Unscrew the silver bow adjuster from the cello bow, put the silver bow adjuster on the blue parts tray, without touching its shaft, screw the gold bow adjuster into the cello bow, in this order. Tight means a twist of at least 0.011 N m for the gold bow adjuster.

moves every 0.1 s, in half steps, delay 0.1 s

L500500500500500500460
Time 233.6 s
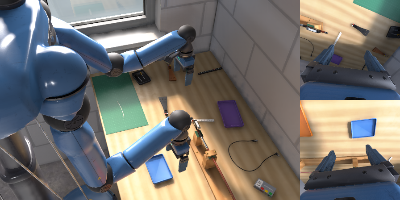C547 R526770422500600500459500591094e460736383 L538753520500600500459500591094e464713495

R503496497501502499500 L500500497500496497460
R508490488501504496500 L501498493501490496460
R517482478502508491500 L502498483501478490500
R526472467505512488500 L504500474502464483500
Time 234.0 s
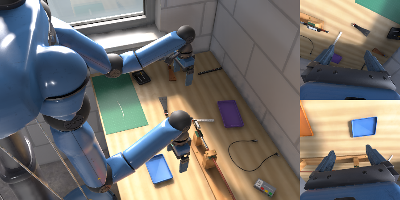C547 R528768419504600501462500593094e460736383 L538753518504600501451501587078e463715494

R536462454506518484500 L505502467502452480460
R542454444507522480500 L506502460500444476460
R547450438507522477500 L507504456496438472466
R549448436507522477500 L507508456494438471500
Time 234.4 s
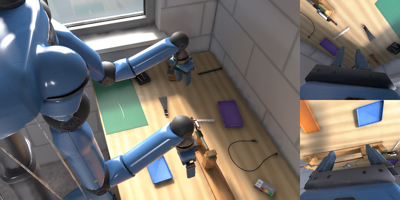C547 R537758408518598505477499597094e459736381 L540754510521598505422513561021e454722488

R546452442507522480500 L506510457491438471500
R538460451505518483500 L507514456488440468500
R529470464503514487500 L507516456484440467500
R518480476502510491500 L507518458481442467500
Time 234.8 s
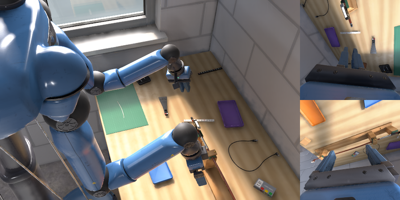C547 R546750397531595506490497599094e460736380 L541757500539591511409537518016e444728482

R509488487 L506518463483448468500
R503494497500502497500 L505516464483456471500
R500498500 L503512473485466478500
L502508483489478485500
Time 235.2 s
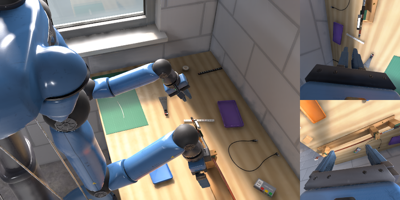C547 R547748395534594506492496600094e460736380 L542760493553584516418555482016e435732478

L502504491494488492500
hold
hold
hold
R500506500 L499506499
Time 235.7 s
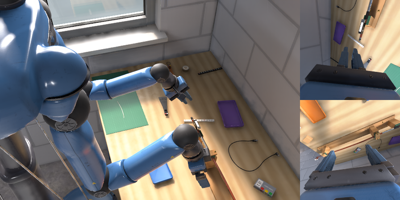C547 R547748395534594506492496600094e460736380 L543761492555582516422557476016e433732478

R500518500e500518500 L499518499e497518500
R500532500e501536501 L499534501e499536499
R500544500e500544500 L499546501e497544500
R500550500e496542499 L501550501e497542500
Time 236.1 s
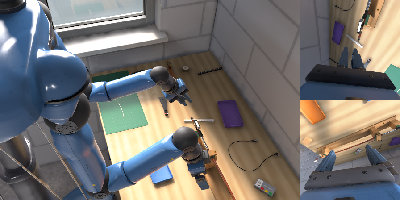C547 R547754395534594506492496600094e460742380 L543766492555582516421557476016e433739478

R500546500e496542499 L501546499e499542499
R500542500e500542500 L500540500e499542499
R500538500e501542501 L500538500e500542500
R500536500e503542500 L500534500e500542500
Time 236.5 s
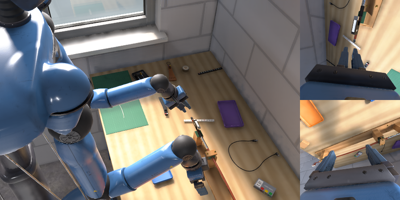C547 R547764395534594506492496600094e460751379 L543777492555582516421557476016e433748478

R500524500e507536501 L500524500e501536499
hold
hold
hold
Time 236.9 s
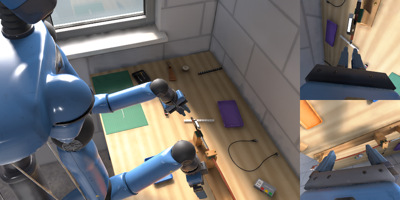C547 R547768395534594506492496600094e461756380 L543781492555582516421557476016e433752478

R497502500
hold
hold
hold
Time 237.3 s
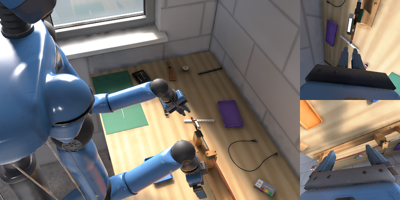C547 R547768395534594506492496600094e460756380 L543781492555582516421557476016e433752478

hold
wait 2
L505510497501500499500
L515522495
L523532499
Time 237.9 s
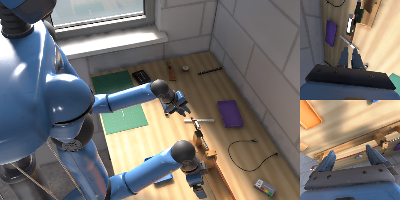C547 R547768395534594506492496600094e460756380 L545784491555582517422558477016e434752478

L523536504
L523534507
L519528506
L504520501
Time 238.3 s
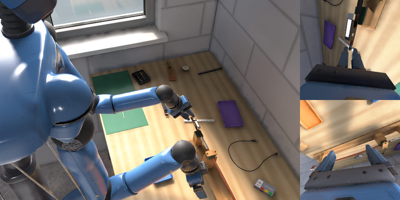C547 R547768395534594506492496600094e460756380 L549791492555582517422557477016e438751478

L494514498
L507528501
L526548507
L533562511
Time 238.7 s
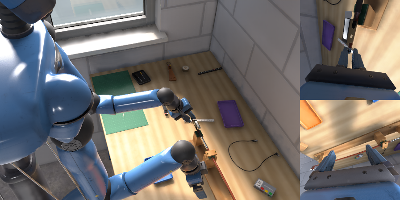C547 R547768395534594506492496600094e460756380 L552796493556581517423559477017e440750478

L530560511
L525536508
L514502505
L493470499
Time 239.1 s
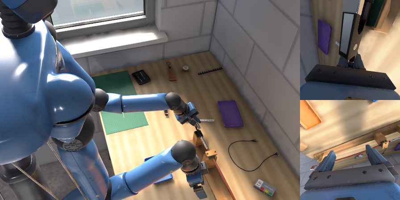C547 R547768395534594506492496600094e460756380 L558803495555582517421557476017e446747479

L474448493
L467436489
L468440491
L474468493
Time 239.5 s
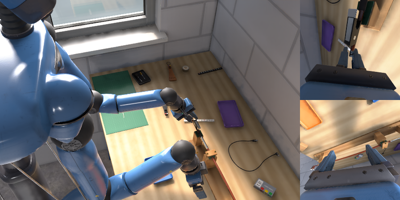C547 R547768395534594506492496600094e460756380 L551791493555582517422558477016e439750478

L481504494
L503532500
L526546507
L533558511
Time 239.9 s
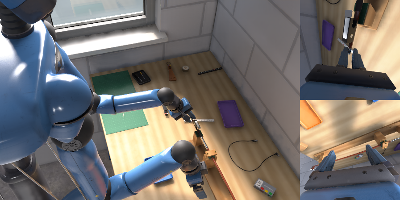C547 R547768395534594506492496600094e460756380 L553797494556581517422558476017e440750479

L532558509
L525534508
L513502503
L493470499
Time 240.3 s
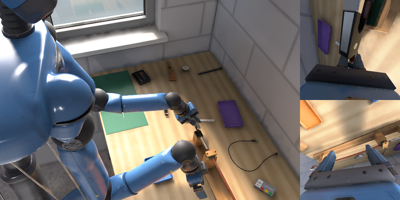C547 R547768395534594506492496600094e460756380 L558803495555582517421557476016e446747479

L474448493
L468436491
L470440489
L474468490
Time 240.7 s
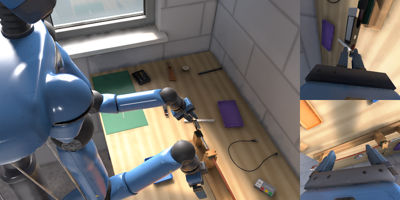C547 R547768395534594506492496600094e460756380 L551792493555582517422558477016e439750478

L481504494
L501532501
L525546508
L533558511
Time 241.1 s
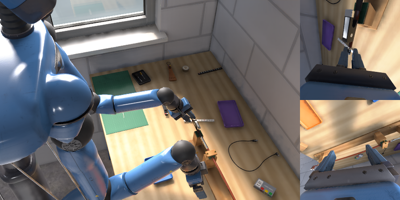C547 R547768395534594506492496600094e460756380 L552796494556581517422559477017e440750479

L532558509
L525534508
L513504503
L491470498
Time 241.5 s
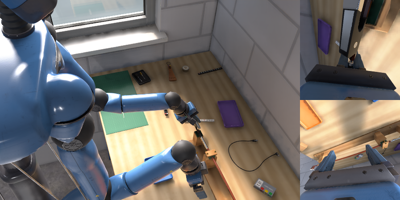C547 R547768395534594506492496600094e460756380 L558803495555582517422557476016e446747479

L473448492
L468438491
L471442490
L478464491
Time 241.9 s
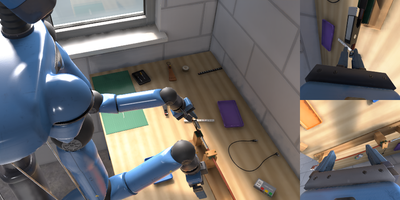C547 R547768395534594506492496600094e460756380 L551792494555582517422558477016e439750479

L486490495
hold
hold
hold
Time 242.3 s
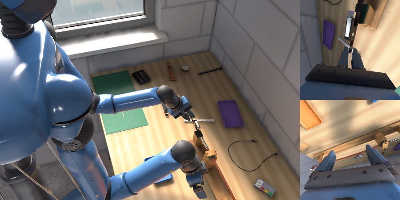C547 R547768395534594506492496600094e460756380 L549791493555582517422558477016e437751478

hold
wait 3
L496504499
L493510499
L501518501
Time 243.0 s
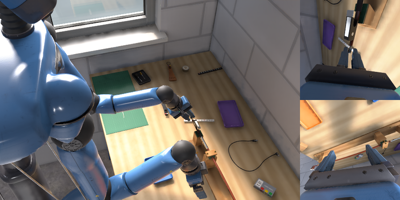C547 R547768395534594506492496600094e460756380 L549792493556581517422558477016e437751478

L513526506499502501500
L517534507
L519534509
L517534507
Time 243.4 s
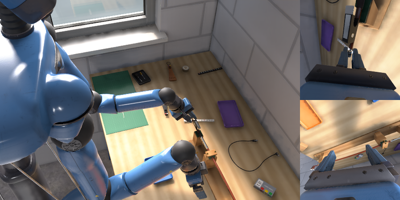C547 R547768395534594506492496600094e460756380 L553797494556582516422558477017e441750479

L516532506
L513518506
L510500504
L499482499
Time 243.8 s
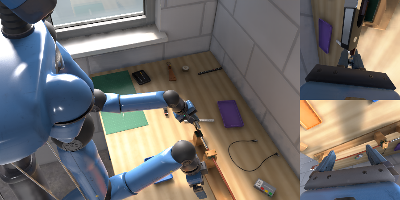C547 R547768395534594506492496600094e460756380 L556801496555582516421557477016e444748480

L487472497
L483466495
L483464495
L483464495
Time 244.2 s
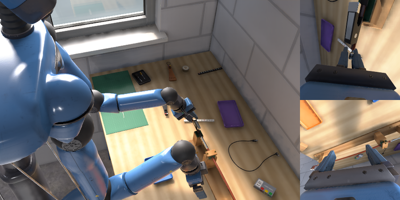C547 R547768395534594506492496600094e460756380 L552795495555582516421557477016e441750479

L484470497
L486484495
L488494495
L493500496
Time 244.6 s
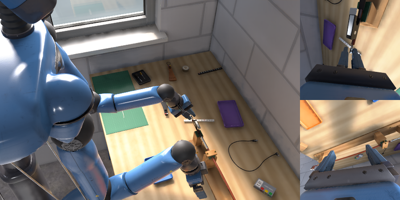C547 R547768395534594506492496600094e460756380 L549791494555582516421557477016e438751479

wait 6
L500500500500500500484
hold
hold
hold
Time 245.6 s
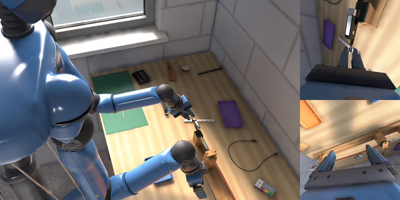C547 R547768395534594506492496600094e460756380 L549791494555582516421557477009e437751479

hold
hold
L499500501
L499500504
L496500510
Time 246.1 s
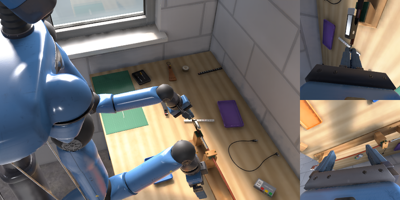C547 R547768395534594506492496600094e460756380 L549791494555582516421557477008e437751479

L493500520
L489500530
L487500542
L486500543
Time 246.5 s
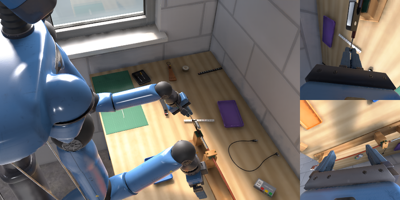C547 R547768395534594506492496600094e460756380 L547791500555582516421557477008e436751480

L487500542
L479500524499498504500
L463500491498498511500
L448500459494498519500
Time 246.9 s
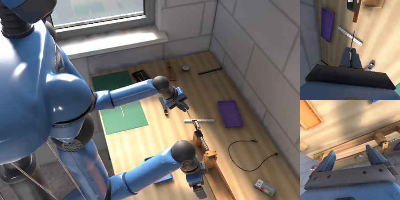C547 R547768395534594506492496600094e460756380 L542791505552584515419554476008e433752481

L439502430492498525500
L435506413492498527500
L438508407492498527500
L443512404490498526500
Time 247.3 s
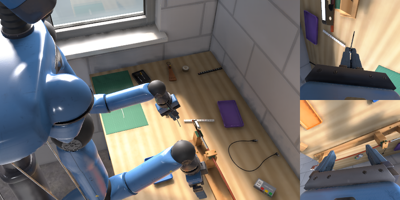C547 R547768395534594506492496600094e460756380 L528792488535593511411537472008e429753478

L449514401490498526500
L452514401492498525500
L457516401491498522500
L459518399491498522500
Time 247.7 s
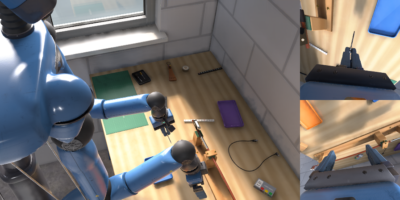C547 R547768395534594506492496600094e460756380 L518795467518598506407519469008e429753474

L461518399491498522500
L466520406494500519500
L471526418494500516500
L478530438495498512500
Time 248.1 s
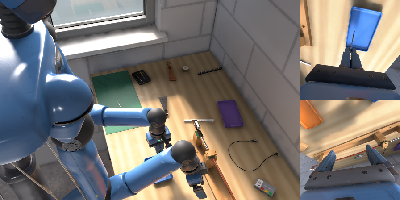C547 R547768395534594506492496600094e460756380 L509801445503600501406503467008e432752469

L488532460496498507500
L493530481
L497522492499500501500
L499512499
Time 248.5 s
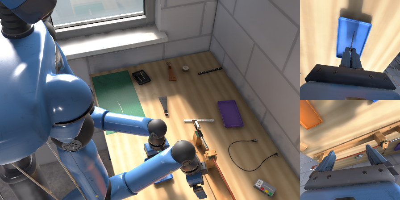C547 R547768395534594506492496600094e460756380 L508807441500600500406500466008e433752467

L500504500
hold
L500500500
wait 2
L500502500
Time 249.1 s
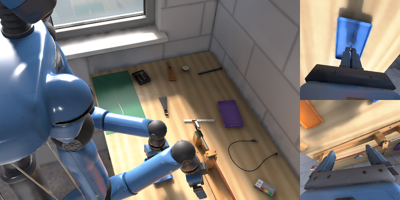C547 R547768395534594506492496600094e460756380 L508807441500600500406500466008e433752468

L500506500
L500510500
L500510500
L500510500
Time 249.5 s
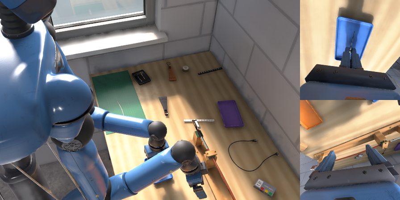C547 R547768395534594506492496600094e460756380 L508809441500600500406500466008e433752467

L500510500
L500512500
L500512500
L500510500
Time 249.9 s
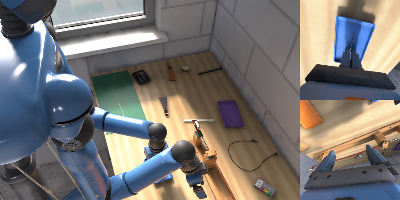C547 R547768395534594506492496600094e460756380 L508811441500600500406500466008e433752467

L500500500
hold
hold
hold
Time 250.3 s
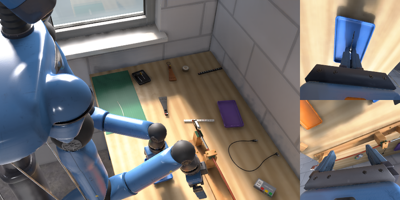C547 R547768395534594506492496600094e460756380 L508811441500600500406500466008e433752467

hold
hold
L499500501500500500510
L499500501500500500507
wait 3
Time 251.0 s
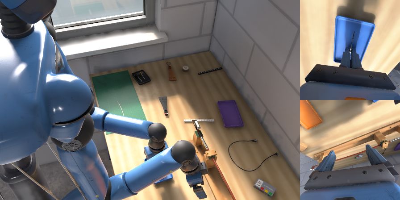C547 R547768395534594506492496600094e460756380 L508811441500600500406500466016e433752468

hold
L500498500
L500490500
L499482501
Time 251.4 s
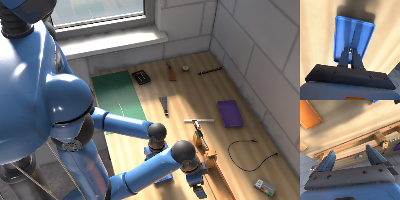C547 R547768395534594506492496600094e460756380 L508811441500600500406500466015e433752468

L498474511
L497470527
L493474553
L490480577500498500500
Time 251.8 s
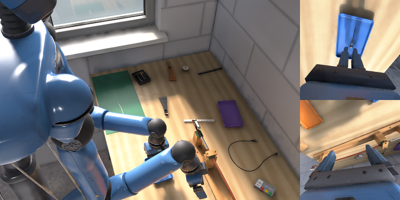C547 R547768395534594506492496600094e460756380 L508805445500600500406500467015e431753470

L489486594
L488492604501496501500
L488494607
L487494608501498501500
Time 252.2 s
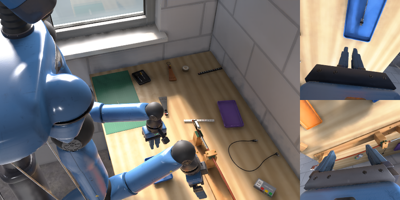C547 R547768395534594506492496600094e460756380 L505803466500600499407500464015e426754475

L487496608500498500500
L487496608
L487496608503496500500
L488498607
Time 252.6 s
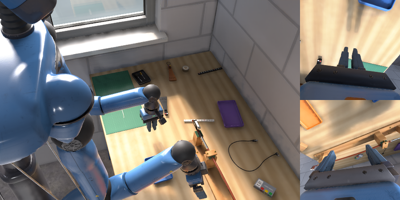C547 R547768395534594506492496600094e460756380 L502802490500600499407500463015e424754479

L488498610
L488498610501498501500
L488498610501496501500
L489498608
